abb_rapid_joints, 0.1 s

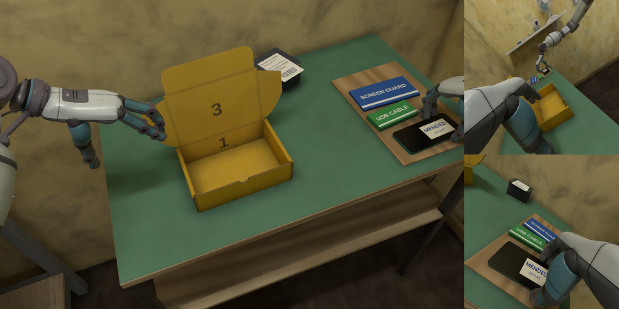R joints 43 58 -28 98 54 -57 13, 718 -426 26, 0 1 -100, 98 19 0, 69, tips 21 13 153, 30 102 155, 6 103 154. L joints 62 49 -25 89 100 -89 -58, 699 313 204, 2 -18 -98, -12 98 -18, 119, tips 22 14 151, 30 -129 154, 6 -130 154. Torso joints 509. Base. Camera 197 147 710, 64 -5 -77, -20 -97 -10
T_ROB_R: MoveAbsJ [42.9,57.6,-27.8,98.4,53.9,-57.4,12.8], vmax, fine, tool0;
T_ROB_R: g_MoveTo 69.4;
T_ROB_R: Set_thumb [21.2,12.5,153.4];
T_ROB_R: Set_index [30.0,101.9,154.5];
T_ROB_R: Set_middle [5.7,102.6,154.5];
T_ROB_L: MoveAbsJ [62.0,48.6,-25.1,89.4,100.2,-88.7,-57.5], vmax, fine, tool0;
T_ROB_L: g_MoveTo 119.0;
T_ROB_L: Set_thumb [21.6,13.9,151.4];
T_ROB_L: Set_index [29.6,-129.4,153.7];
T_ROB_L: Set_middle [5.8,-130.3,154.4];
Set_torso [508.9];
Set_base [0.0,0.0,0.0];

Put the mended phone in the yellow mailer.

T_ROB_R: MoveAbsJ [42.3,57.3,-28.0,100.3,52.2,-58.0,14.8], vmax, fine, tool0;
T_ROB_R: g_MoveTo 54.4;
T_ROB_R: Set_thumb [22.3,20.9,152.9];
T_ROB_R: Set_index [30.0,95.7,154.0];
T_ROB_R: Set_middle [5.7,99.4,154.0];
T_ROB_L: Set_thumb [21.7,14.0,151.3];
T_ROB_L: Set_index [30.2,-128.8,153.8];
T_ROB_L: Set_middle [6.3,-129.8,154.1];
